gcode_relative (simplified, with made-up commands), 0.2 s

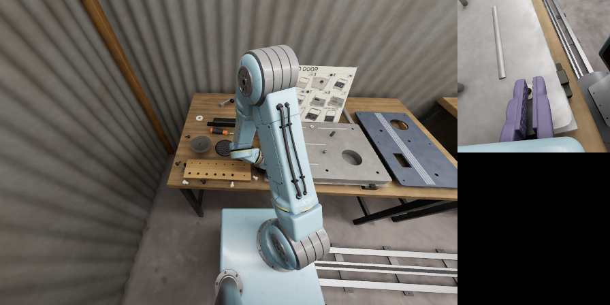R 338 -28 82, -15 -86 -48, -99 17 0, 7. Base. Head 0 55. Camera 13 185 663, 57 0 -82, 0 -100 0

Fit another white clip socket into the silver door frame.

G91 G1 X-1.7 Y29.9 Z12.4 A4.2 B-0.8 C5.8 S29.4
